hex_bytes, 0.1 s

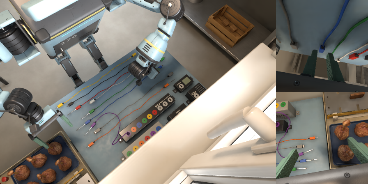R -306 797 140, 41 82 -40, -70 0 -72, 110. L 130 953 548, 54 71 46, -65 -1 76, 22. Base. Camera 991, 2 92 39, 100 -3 0

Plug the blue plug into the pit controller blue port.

8008008008008008000007F0800875800800800CD5800800800
